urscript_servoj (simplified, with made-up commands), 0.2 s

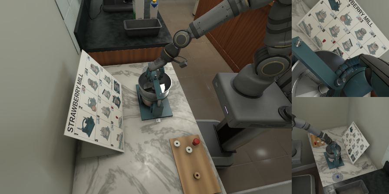R joints 19 17 13 116 25 16 -39, 510 -20 178, -5 0 -100, 99 16 -5, 31, tips 13 17 104, 20 61 105, 5 61 105. Torso joints 576. Base. Camera 566 455 666, -2 -60 -80, -100 0 3
servoj([0.3402, 0.3046, 0.2192, 2.0171, 0.4292, 0.2839, -0.6883])
rq_move(156)
set_thumb([0.013, 0.017, 0.104])
set_index([0.020, 0.061, 0.105])
set_middle([0.005, 0.061, 0.105])
set_torso([0.576])
set_base([0.000, 0.000, 0.0000])

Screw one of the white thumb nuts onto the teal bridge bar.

rq_move(133)
set_thumb([0.013, 0.013, 0.104])
set_index([0.020, 0.065, 0.105])
set_middle([0.005, 0.064, 0.105])
